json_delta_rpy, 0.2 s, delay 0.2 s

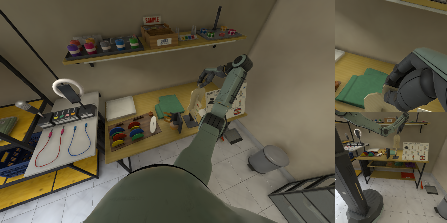R 691 -346 1220, 2 41 -91, 100 6 5, 0, tips 18 49 148, 30 66 149, 9 67 149, -14 52 67. Base. Head -10 49. Camera 105 -13 1679, 64 -11 -76, -17 -99 0

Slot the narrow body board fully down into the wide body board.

{"arm": {"position": {"x": 0.1, "y": 1.7, "z": -18.0}}}
